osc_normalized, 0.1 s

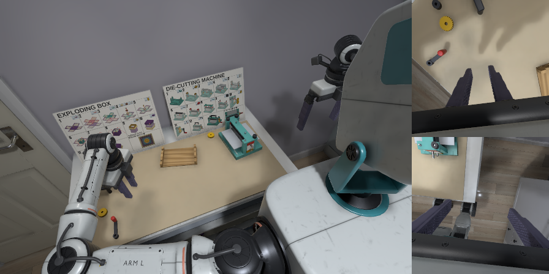R 380 -220 256, 0 0 -100, 2 -100 0, 128. L 438 485 96, 0 -1 -100, 89 -46 0, 37. Base. Camera -36 302 784, 67 -17 -73, -31 -95 -6

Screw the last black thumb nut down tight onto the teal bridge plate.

[0.000, 0.000, 0.000, 0.000, 0.000, 0.000, -1.00, -0.002, 0.105, -0.014, 0.007, 0.001, 0.117, 0.43, 0.000, 0.000, 0.000]
